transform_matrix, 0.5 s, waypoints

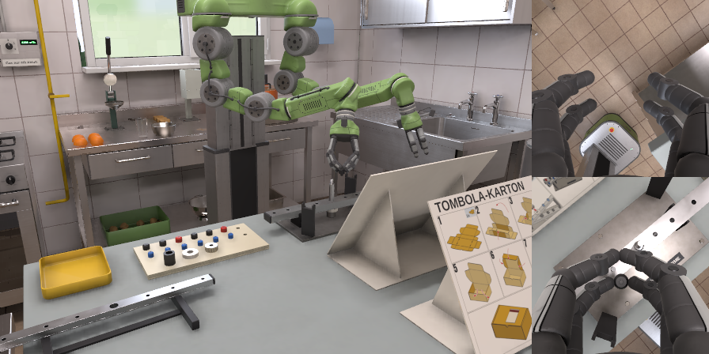R 558 -16 161, 34 -37 -86, -71 -70 1, 0, tips 18 -7 146, 18 6 146, -18 16 146, -18 -15 146. L 516 423 139, 24 24 -94, 71 -70 0, 57, tips 18 37 146, 18 -36 147, -18 -36 147, -18 37 147. Base. Camera 1503 -952 554, -79 54 -31, 57 82 -1
right matrix: 0.613 -0.711 0.345 0.558 -0.609 -0.703 -0.367 -0.016 0.503 0.015 -0.864 0.161; gripper: 0.000; thumb: 0.018 -0.007 0.146; index: 0.018 0.006 0.146; middle: -0.018 0.016 0.146; ring: -0.018 -0.015 0.146
left matrix: 0.663 0.709 0.240 0.516 0.667 -0.705 0.240 0.423 0.339 0.001 -0.941 0.139; gripper: 0.057; thumb: 0.018 0.037 0.146; index: 0.018 -0.036 0.147; middle: -0.018 -0.036 0.147; ring: -0.018 0.037 0.147
base: 0.000 0.000 0.000

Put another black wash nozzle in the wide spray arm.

right matrix: 0.663 -0.645 0.381 0.573 -0.559 -0.764 -0.322 0.041 0.499 0.000 -0.867 0.109; thumb: 0.018 -0.005 0.145; index: 0.018 0.003 0.144; middle: -0.018 0.013 0.145; ring: -0.018 -0.012 0.145
left gripper: 0.058
